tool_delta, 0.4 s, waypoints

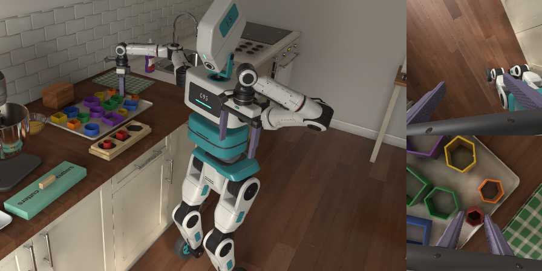R -392 983 2158, 0 100 0, -4 0 100, 45. L 172 707 1182, 0 100 0, -66 0 75, 128. Base. Camera 1017, 4 50 87, 100 -8 0

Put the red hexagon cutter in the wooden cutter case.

R500500500500500500488
